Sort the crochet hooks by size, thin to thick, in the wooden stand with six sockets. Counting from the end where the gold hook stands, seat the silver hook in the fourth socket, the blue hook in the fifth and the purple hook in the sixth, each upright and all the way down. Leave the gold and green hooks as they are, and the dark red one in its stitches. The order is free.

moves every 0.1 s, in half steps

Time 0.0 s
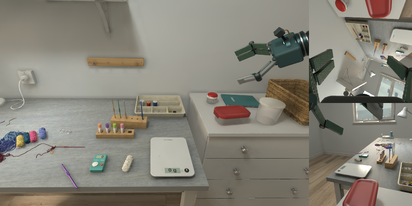C529 R594556432427553544473537411164e650400301

R500500500500500500495
R490502501502498498500
R476506501503494494485
R456510502507490489500
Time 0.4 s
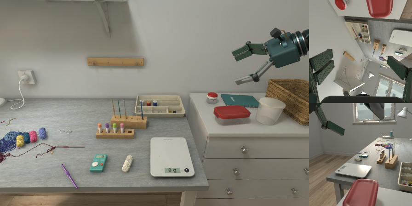C529 R591557432428555543477539411163e650400302

R438514502510484485470
R418518503513476476500
R404522502516470470482
R397522501520466467500
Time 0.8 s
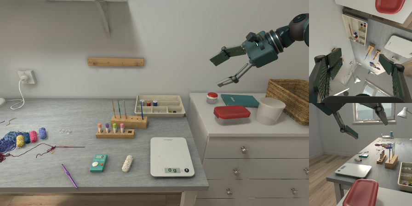C529 R572562432432564536503551414120e645401304

R398522503520464465486
R400520503520464465500
R404520502522464465487
R407520502522464465500
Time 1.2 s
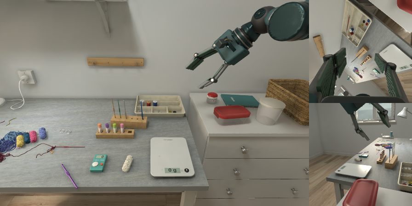C529 R550567433443577529541557429096e637402308

R408520504522464465488
R410520504522462465500
R411518501522462465487
R410520504522464465500
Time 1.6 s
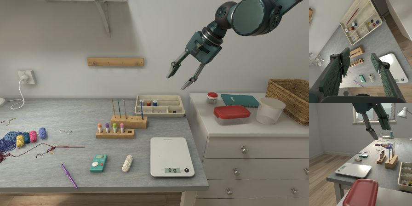C529 R530571434458586529573550455071e626405312

R408520504522464465486
R408520504522464465500
R406520504522464465485
R400522505522464465500
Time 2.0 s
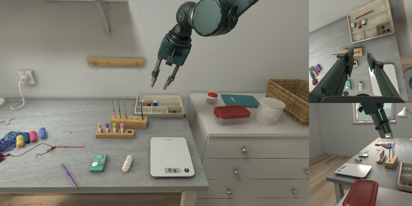C529 R512575435473591533592534482046e611410318

R398522505520466467483
R394522504520466467500
R392524504520468469490
R398524505517474476500
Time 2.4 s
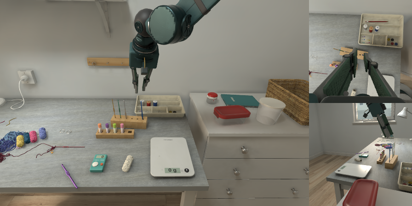C529 R485581436489590542599506513022e592419323

R412520503512482484500
R424518504507490493500
R434518502
R450516502500498502500
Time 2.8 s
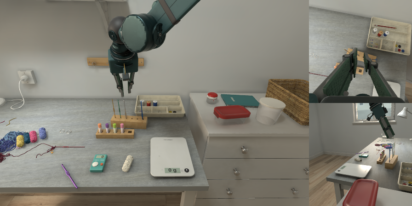C529 R469585437492589546598499519022e579427326

R466510500
R484504502
R494502501
hold
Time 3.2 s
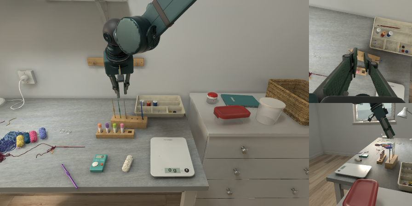C529 R465586437491589545598500519022e576430327

hold
R502502502
R505514509
R507530519502500500500
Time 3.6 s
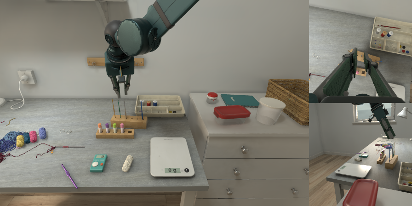C529 R466588438491589546598500520022e575430327

R507542523504500501500
R509548519
R506550511
R501550504
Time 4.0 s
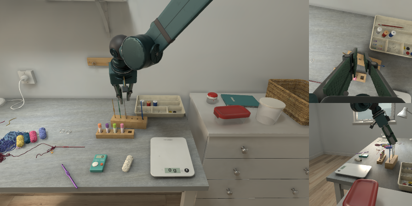C529 R467599442490587547598500520022e572435332

R500544500
R502538500
R504530499
R504524499
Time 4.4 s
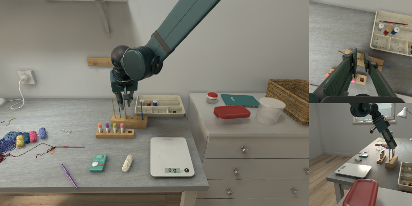C529 R468607442490587548598500520022e568439335

R502514500
hold
R500500500
R500500500500500500478
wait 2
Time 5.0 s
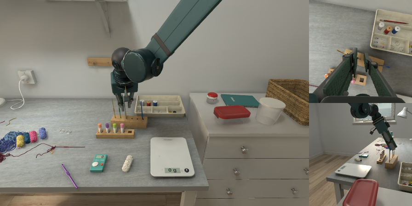C529 R468608442490588547598500520022e568440335

hold
hold
hold
hold
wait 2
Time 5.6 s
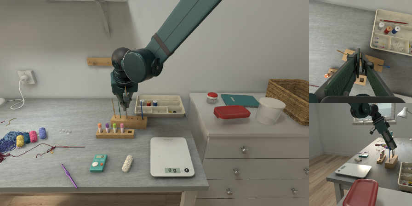C529 R468608442490588547598500520003e568440335

hold
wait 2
R500486500
R500472500
R500464500
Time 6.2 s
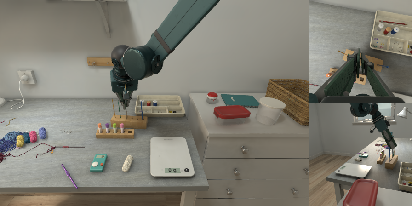C529 R468605442490588547598500520003e569438334

R500464502
R500462500
R502462500
R512468498500500500500
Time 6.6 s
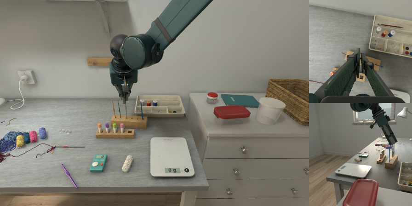C529 R468597442491588547598500519003e573434332

R524476497
R531490494498500500500
R531506494
R522516497498500498500
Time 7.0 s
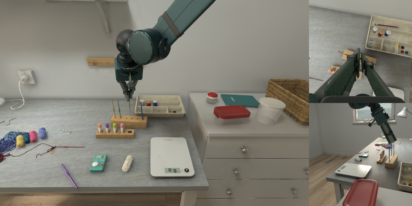C529 R474595441490588546598501520003e577431330

R512518498
R504512499
hold
hold
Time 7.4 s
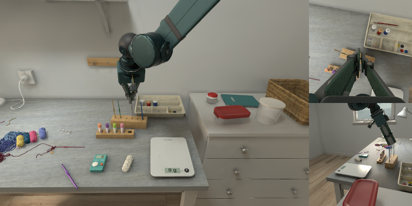C529 R476597440491589546598500520003e577431331

hold
hold
R499502504
R495506507
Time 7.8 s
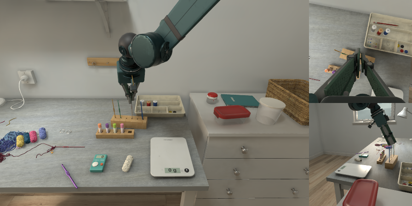C529 R476597441491589545598500520003e576432331

R495508509500500498500
R499506504
R500506500
R500506498
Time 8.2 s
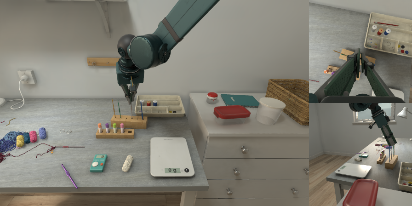C529 R475599442492589545598499520003e575433332

R500506500
R500504500
R500504500
R500506500
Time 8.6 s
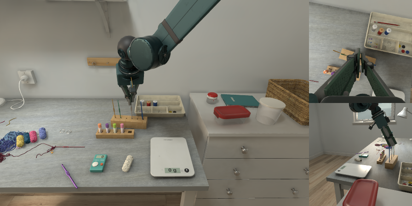C529 R475600442492589545598499520003e575434333

R500508500
R500508500
R500510500
R500512500
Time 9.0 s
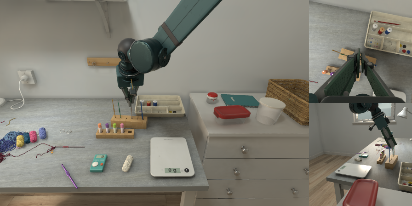C529 R475602442492589546598499520003e574434333

R500512500
R498512500
R498512500500500500500
R498510500500500498500
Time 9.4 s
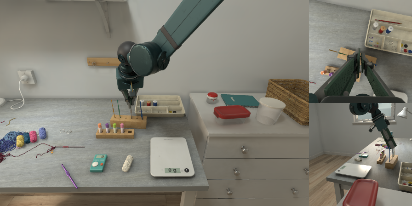C529 R475604442492589545598499520002e572436334

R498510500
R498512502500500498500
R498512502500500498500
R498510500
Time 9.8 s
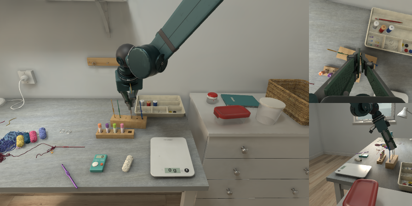C529 R474607442494589545598497520002e571438335

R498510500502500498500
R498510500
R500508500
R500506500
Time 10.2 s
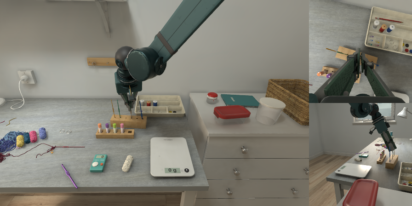C529 R474609442494589545598496520002e569439336

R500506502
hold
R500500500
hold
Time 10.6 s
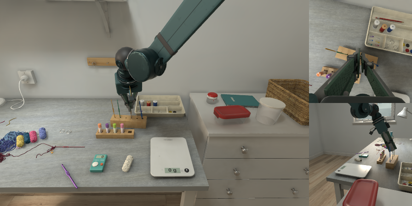C529 R474609442494589545598496520002e569439336

hold
R500500500500500500516
hold
hold
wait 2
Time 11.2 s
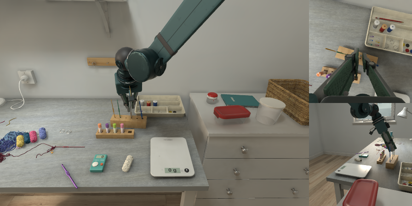C529 R474609442494589546598496520021e569439336

hold
R500496500
R500482500
R500464500
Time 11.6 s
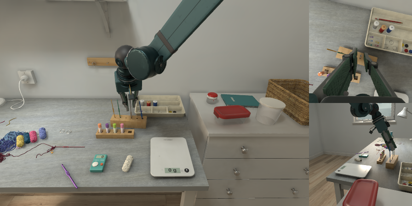C529 R474607442494589545598496520022e570438335

R500448500
R500440500
R502434500500496500500
R512438496500490502500
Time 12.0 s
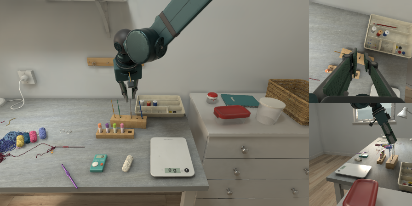C529 R474595442494589545598496521022e575432331

R540454485501476504500
R565472475501468506500
R571488473501470506500
R559500476498478502500
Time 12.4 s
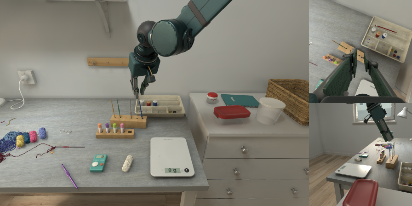C529 R486588437482589543592499540022e589422326

R542504484498486500500
R527504490498492500500
R511502494
hold
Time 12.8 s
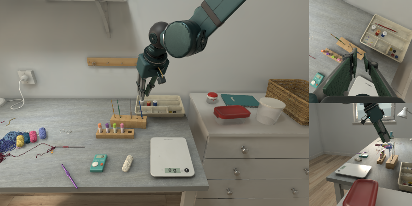C529 R492588435478589541588500547022e594419325

hold
hold
R493510509
R484520516502500500500
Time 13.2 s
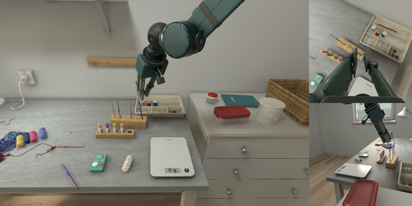C529 R491590436479589541589500546022e593420326

R477530523504500501500
R477534521
R484538516
R493540507
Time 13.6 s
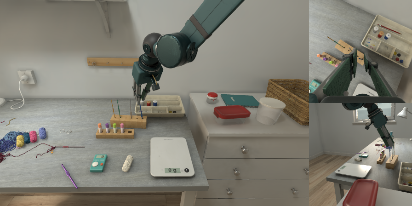C529 R487597440478588542589500546022e587425331

R500540502
R502540502
R506532503
R511524505
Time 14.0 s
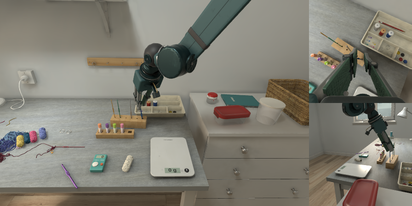C529 R488605440478588542589500546022e583429335

R513520506
R513516506
hold
hold
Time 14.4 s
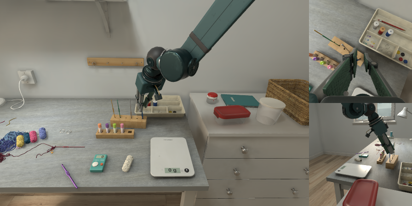C529 R490608441478588542589500547022e583431337

R500500500
R500502500500500500478
hold
hold
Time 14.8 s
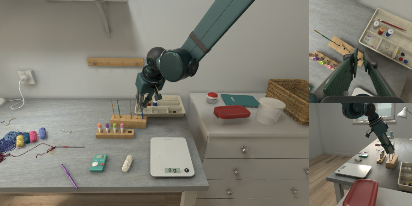C529 R490609441478588542589500547012e583431337

hold
hold
hold
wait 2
R500486500
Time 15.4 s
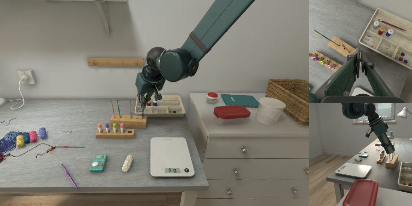C529 R490608442478588542589500547004e583431337

R500472500
R502464500
R500462502
R500460500
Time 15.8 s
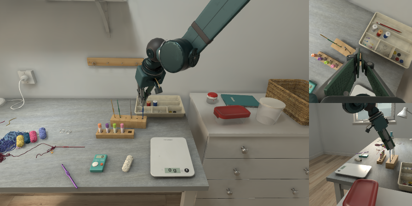C529 R490600441478588542589500546004e586427334

R496462501
R486468502500500500500
R476476503
R468492504500500500500
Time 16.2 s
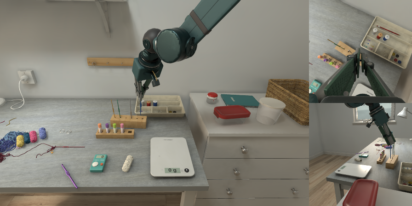C529 R487594442479589541589500546004e588425331

R466508504500500500500
R476516503498500500500
R488518502
R496512501
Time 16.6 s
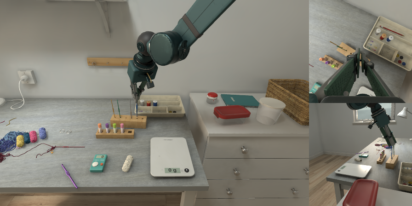C529 R482597443479589540589500546004e584428333

hold
hold
hold
R502500500
R504504501498500502500
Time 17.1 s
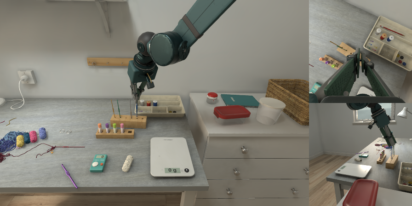C529 R482597443479589540589500546004e584428333

R506506503497500506500
R506506503495500507500
R506504501
R502506502
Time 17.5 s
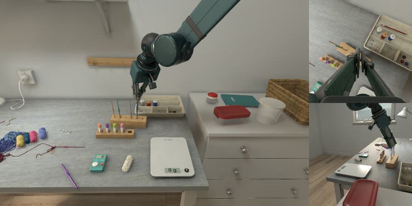C529 R483598443475589538589505546004e585428335

R500506500
R500506500
R500506500
R500506500
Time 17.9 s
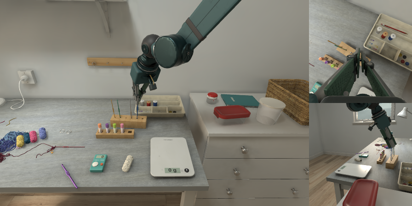C529 R484600443475589538589505546004e585429335

R500506500
R500506500
R498508500
R498510500
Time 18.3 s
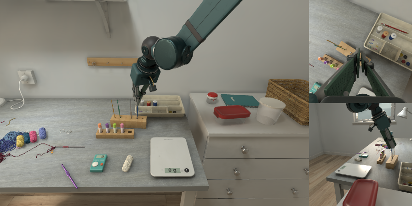C529 R483601443475589538589505546004e584429336

R498510500502500498500
R496510499501500496500
R496510497501500496500
R496510499501500496500
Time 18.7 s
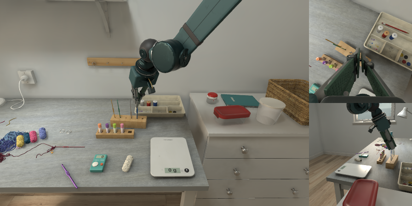C529 R483603443477589539589503546004e582431336

R496508499501500496500
R496510499501500496500
R496512499501500496500
R496512499499500496500
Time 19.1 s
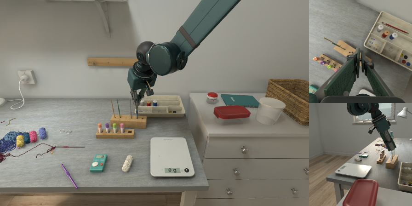C529 R482606443480589540589499546004e580432337

R496510499499500496500
R498510498499500496500
R498510498
R498508500500500498500
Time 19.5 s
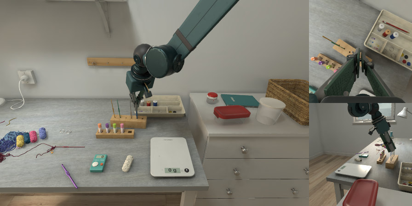C529 R481608442482590540589497546004e578434337

R500506500
R500506500
R500500500
hold
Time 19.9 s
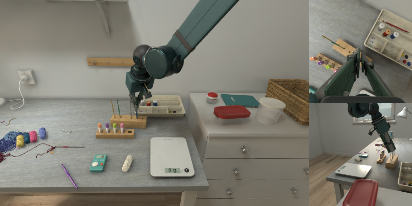C529 R481609442483590540589496546004e577434337

hold
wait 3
R500500500500500500516
hold
hold
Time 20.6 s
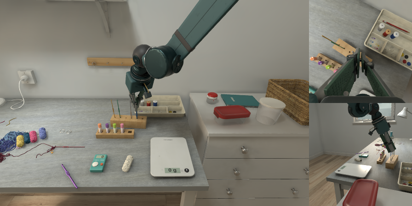C529 R481609442483590540589496546009e577435338

hold
hold
hold
R500496500
R500482500
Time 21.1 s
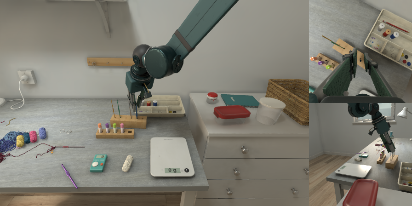C529 R481608442483590540589496546022e577434337

R502464500
R502446500
R500434500
R498430498
